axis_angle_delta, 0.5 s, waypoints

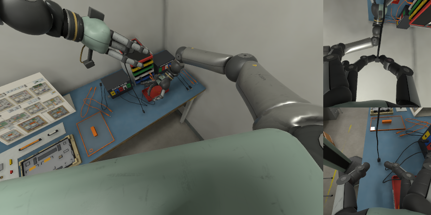R 533 -30 153, -36 73 -58, 89 45 0, 33, tips 0 -27 145, 23 103 129, 0 24 146, -23 103 129. L 505 24 511, 36 -70 -61, 89 45 0, 5, tips 0 13 142, 23 -78 145, 0 -10 143, -23 -78 145. Base. Camera 120 -12 756, 47 -9 -88, -19 -98 0

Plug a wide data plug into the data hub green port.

right position: -0.9 1.8 -1.9; rotation: 0.22 -0.86 0.46 1.0; thumb: 0.0 0.0 0.0; index: 0.0 0.0 0.0; middle: 0.0 0.0 0.0; ring: 0.0 0.0 0.0
left position: 0.0 0.1 3.2; rotation: -0.05 0.72 0.69 0.8; gripper: 0.0; thumb: 0.0 -3.2 -2.0; index: 0.0 0.0 0.0; middle: 0.0 4.7 -4.2; ring: 0.0 0.0 0.0
base: 0.1 0.0 0.0
